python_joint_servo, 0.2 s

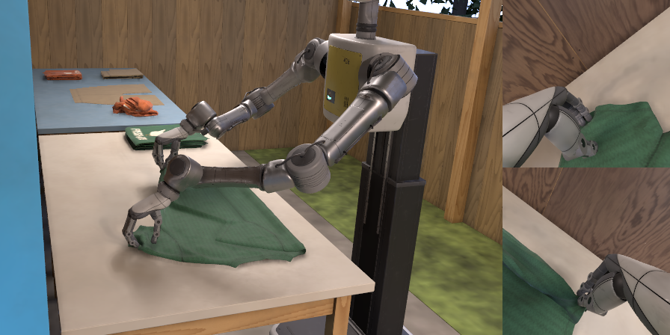R joints 18 51 -40 110 10 -57 58, 636 -316 73, 20 0 -98, 98 0 20, 0, tips 17 43 134, 25 54 136, 5 53 136, -11 51 132. L joints 49 27 -59 68 24 -55 58, 790 156 18, 2 0 -100, -100 -1 -2, 36, tips 14 -22 135, 25 -74 135, 6 -74 135, -11 -74 131. Torso joints 787. Base. Camera 1047 1655 749, -34 -89 -32, -94 34 5
right.servo_j([0.319, 0.889, -0.698, 1.926, 0.180, -0.997, 1.018])
right.gripper.move(0.000)
right.move_thumb(0.017, 0.043, 0.134)
right.move_index(0.025, 0.054, 0.136)
right.move_middle(0.005, 0.053, 0.136)
right.move_ring(-0.011, 0.051, 0.132)
left.servo_j([0.853, 0.470, -1.023, 1.181, 0.427, -0.961, 1.017])
left.gripper.move(0.036)
left.move_thumb(0.014, -0.022, 0.135)
left.move_index(0.025, -0.074, 0.135)
left.move_middle(0.006, -0.074, 0.135)
left.move_ring(-0.011, -0.074, 0.131)
torso.move(0.787)
base.move(0.000, 0.000, 0.000)

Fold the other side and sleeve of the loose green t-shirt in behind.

right.servo_j([0.320, 0.889, -0.698, 1.925, 0.181, -0.997, 1.017])
right.move_thumb(0.023, 0.081, 0.114)
right.move_index(0.019, 0.031, 0.124)
right.move_middle(0.005, 0.040, 0.128)
right.move_ring(-0.011, 0.052, 0.132)
left.servo_j([0.848, 0.468, -1.025, 1.174, 0.417, -0.952, 1.022])
left.gripper.move(0.025)
left.move_thumb(0.015, -0.028, 0.135)
left.move_index(0.025, -0.069, 0.135)
left.move_middle(0.006, -0.068, 0.135)
left.move_ring(-0.011, -0.069, 0.131)
